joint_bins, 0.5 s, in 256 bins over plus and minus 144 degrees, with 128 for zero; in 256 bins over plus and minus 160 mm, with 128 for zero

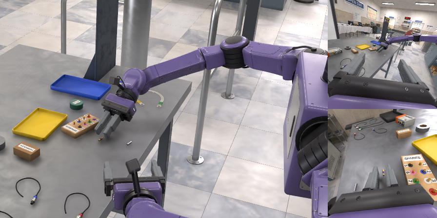R joints 78 42 82 67 143 49 -99, 656 -128 27, 28 84 -47, 95 -32 0, 22. L joints 126 94 44 109 13 -62 99, 481 279 197, 35 -93 -7, -93 -36 1, 94. Torso joints 720. Camera 285 1258 894, 12 -87 -48, -98 -18 9

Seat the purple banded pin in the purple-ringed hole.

126 128 130 127 126 128 128 59 128 128 128 128 128 128 128 255 128
